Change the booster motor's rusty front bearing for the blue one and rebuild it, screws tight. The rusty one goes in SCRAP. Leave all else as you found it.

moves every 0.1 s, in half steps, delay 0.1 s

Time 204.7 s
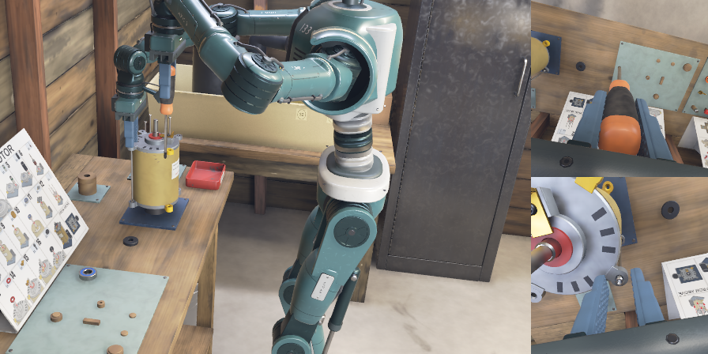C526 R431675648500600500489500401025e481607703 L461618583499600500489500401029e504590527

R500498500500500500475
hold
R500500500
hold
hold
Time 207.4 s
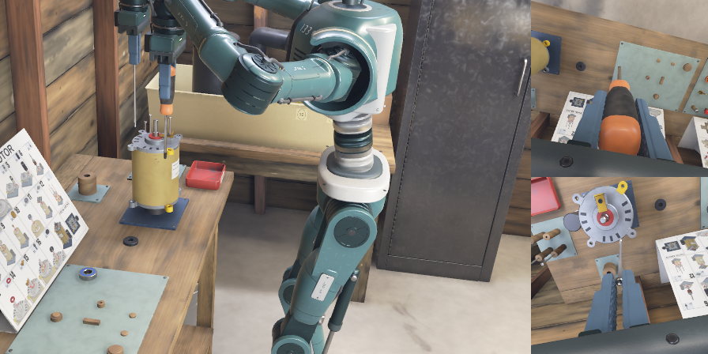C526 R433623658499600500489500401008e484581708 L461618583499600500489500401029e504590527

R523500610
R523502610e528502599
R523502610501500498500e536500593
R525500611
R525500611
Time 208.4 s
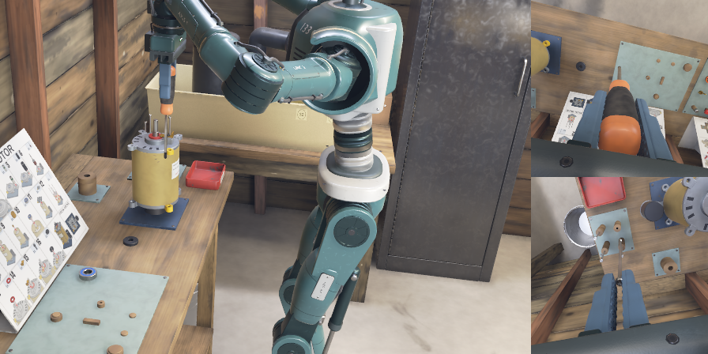C526 R443629712499600500489500401008e501586755 L461618583499600500489500401029e504590527

R501606502
R500596500
R500570500
R500544500
R500518500
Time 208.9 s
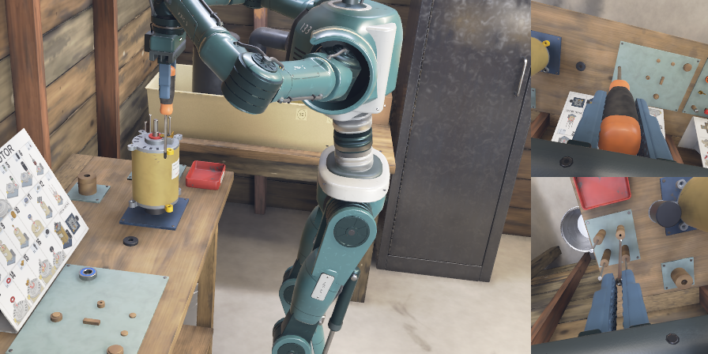C526 R444653712500600500489500401008e502596759 L461618583499600500490500401029e504590527

R500506500
R500500500
hold
hold
hold
R500498500
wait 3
R500510500
R500520500
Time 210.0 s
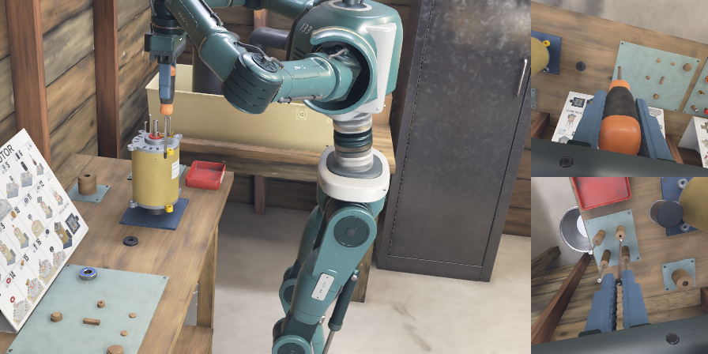C526 R443654712500600500489500401008e502597759 L461618583499600500489500401029e504590527

R500530500
R500532500
R500528500
R501524502
R501518502
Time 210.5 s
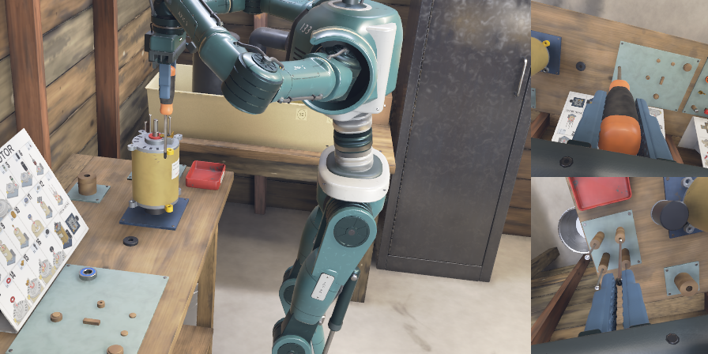C526 R443661712500600500489500401008e502600759 L461618583499600500489500401029e504590527

R500514500e497498497
hold
R500502500
hold
hold
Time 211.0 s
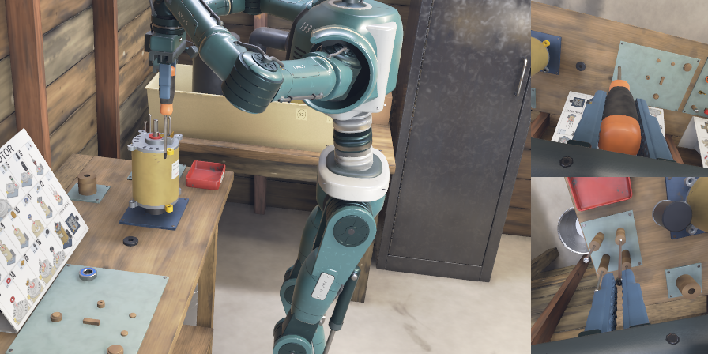C526 R444664712500600500489500401008e501600758 L461618583499600500489500401029e504589527

R501510498
R501526498
R502550499
R502568501
R502574501
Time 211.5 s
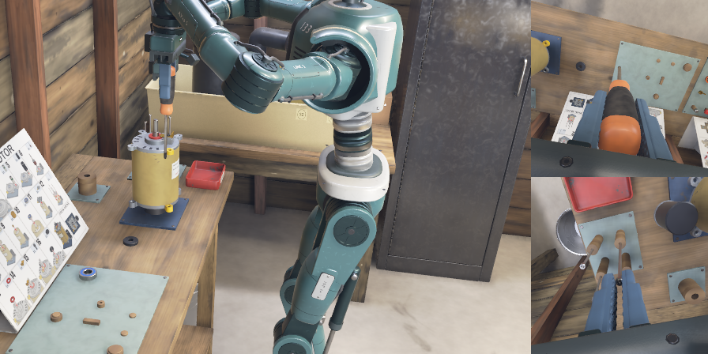C526 R444671712500600500489500401008e501603758 L461618583499600500489500401029e504589527

R500566500
R501548498
R500532500
R500516500
hold
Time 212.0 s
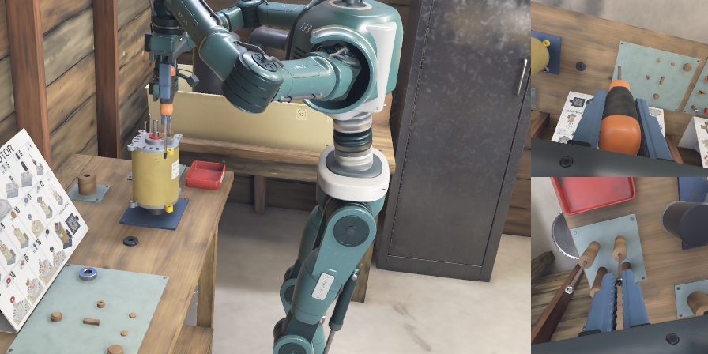C526 R444685712500600500489500401008e500610757 L461618583499600500489500401029e504589527

R500500500
hold
R500500500500500500517
hold
hold
hold
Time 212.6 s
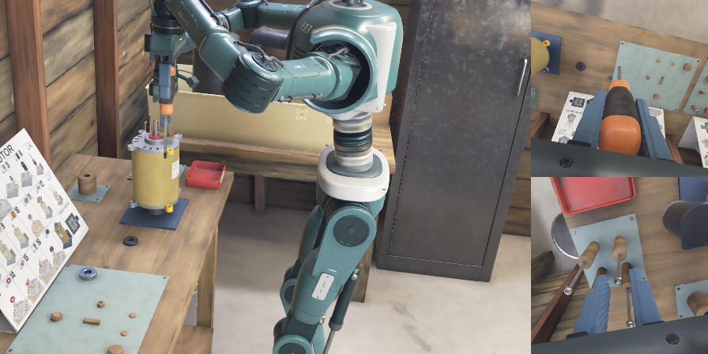C526 R444685712500600500489500401025e500610757 L461618583499600500489500401029e504589527

R500498500
R500490500
R500478500e499486502
R500458500e501476504
R500438500e504470507
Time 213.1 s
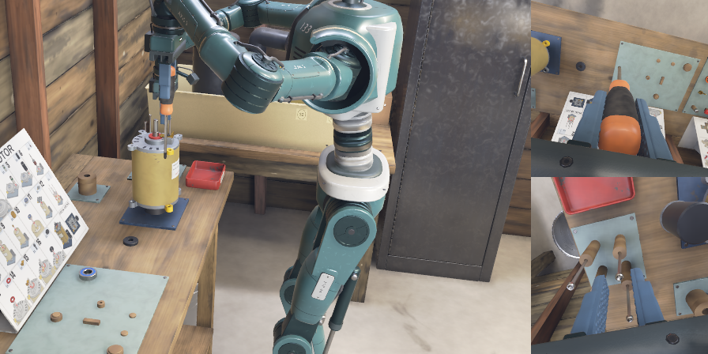C526 R444682712500600500489500401025e500609757 L461618583499600500490500401029e504590527

R502420501e507464510
R507412498500500500540e508460508
R519410493500500500540e513458512
R532414488501500498540
R543430487501500498540
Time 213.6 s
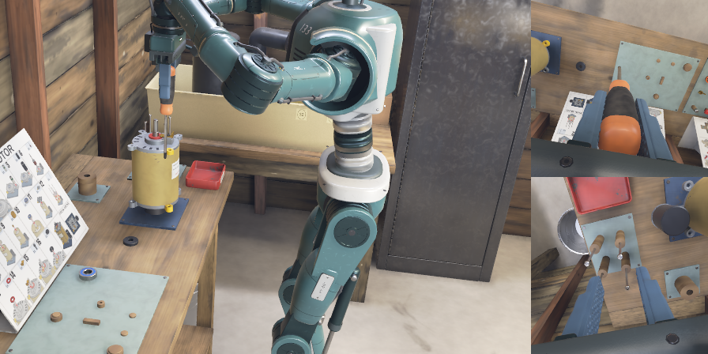C526 R447660711499600500489500401040e503600760 L461618583499600500490500401029e504590527

R543446487
R534464491
R523478494
hold
R502498499
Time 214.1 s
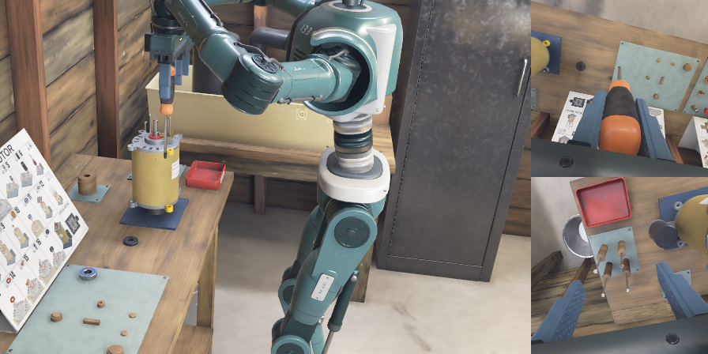C526 R455649709500600500489500401075e507594763 L461618583499600500489500401029e504590528

hold
hold
B500502500
B500505500
B500510500
B500516500
